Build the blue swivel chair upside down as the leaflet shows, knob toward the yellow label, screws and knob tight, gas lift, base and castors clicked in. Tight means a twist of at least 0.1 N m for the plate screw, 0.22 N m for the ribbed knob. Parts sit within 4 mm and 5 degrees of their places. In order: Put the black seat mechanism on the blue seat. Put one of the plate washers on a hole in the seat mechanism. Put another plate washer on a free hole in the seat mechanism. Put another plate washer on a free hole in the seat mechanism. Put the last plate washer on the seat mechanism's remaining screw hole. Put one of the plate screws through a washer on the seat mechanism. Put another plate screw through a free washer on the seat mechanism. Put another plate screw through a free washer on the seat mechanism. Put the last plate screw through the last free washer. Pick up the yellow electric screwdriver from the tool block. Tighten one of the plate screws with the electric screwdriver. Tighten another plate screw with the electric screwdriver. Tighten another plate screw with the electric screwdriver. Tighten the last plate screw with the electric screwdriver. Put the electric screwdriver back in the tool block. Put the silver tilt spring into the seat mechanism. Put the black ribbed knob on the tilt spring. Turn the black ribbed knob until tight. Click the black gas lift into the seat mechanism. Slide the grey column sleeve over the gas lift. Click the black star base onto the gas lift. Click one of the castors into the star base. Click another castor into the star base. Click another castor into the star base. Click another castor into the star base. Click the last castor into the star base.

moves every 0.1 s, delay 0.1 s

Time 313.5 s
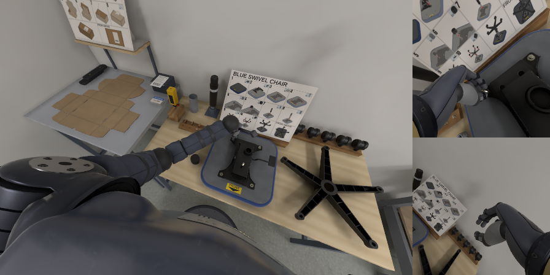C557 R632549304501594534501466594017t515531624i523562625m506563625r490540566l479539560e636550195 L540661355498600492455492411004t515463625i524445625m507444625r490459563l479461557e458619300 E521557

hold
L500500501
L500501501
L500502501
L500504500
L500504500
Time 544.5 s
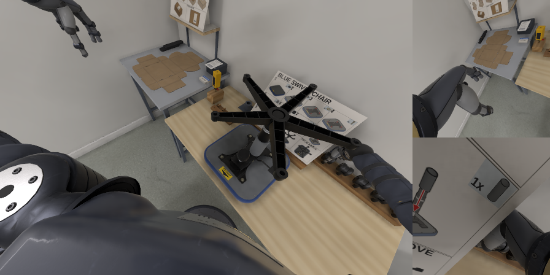C557 R663665327500600500580500560046t515515624i524575625m507576625r490540561l479539555e625589238 L411549365501600500508500400077t515500624i524407626m506407625r490460566l479461559e375547287 E521557

R500499500t505547483r500501497l500501498
R500496500
R500491500
R500486500r500501499l500501499
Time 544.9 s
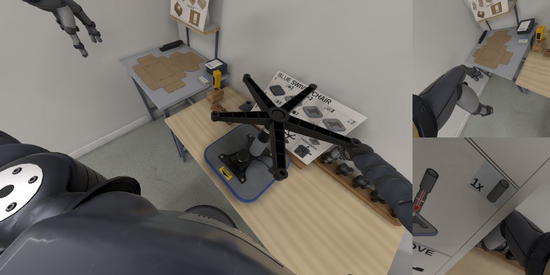C557 R663665326500600500580500560046t515515624i524575625m507576625r490541557l479540552e625589238 L411550365500600500508500400077t515500624i524407626m506407625r490460566l479461559e375547287 E521557

R500480499
R499473497
R498466496r499501499l500501499
R497461493500499500500
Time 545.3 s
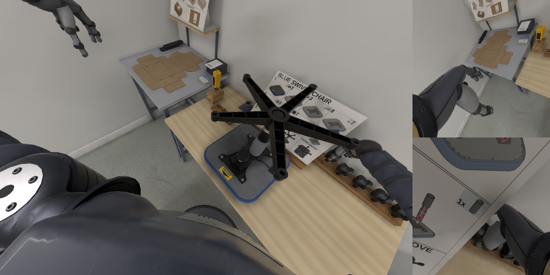C557 R663657326500600500580500560046t515515624i524575625m507576625r490541557l478541551e628586235 L411550365500600500508500400077t515500624i524407626m506407625r490460566l479461559e375547287 E521557

R496457490500498500500e513477481
R494452488500498500500
R494449486500497500500
R493448486500497501500
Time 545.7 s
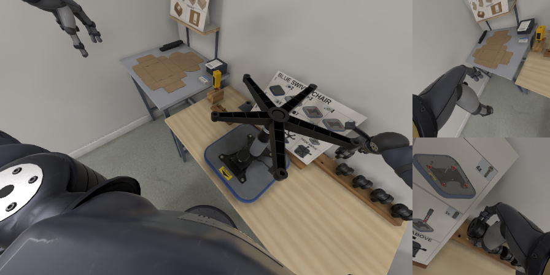C557 R661638322501600500579499562046t515515624i524575625m507576625r490542556l478542551e633577227 L411550365501600500508500400077t515500624i524407626m506407625r490460566l479461559e375547287 E521557

R492448487500497501500
R491450488499497501500
R488452492499496501500
R482454498500494500500
